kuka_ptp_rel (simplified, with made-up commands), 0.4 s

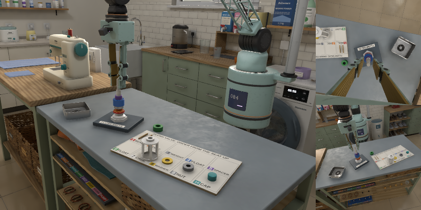R joints 5 44 81 0 55 -8, 926 -82 191, 1 0 -100, 5 -100 0, 39. Torso joints 147. Camera 1529 843 477, -63 -70 -33, -75 66 3

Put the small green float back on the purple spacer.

PTP_REL {A1 -3.16, A2 -4.26, A3 3.28, A4 -0.06, A5 0.96, A6 3.19}
GRIP(58.5)
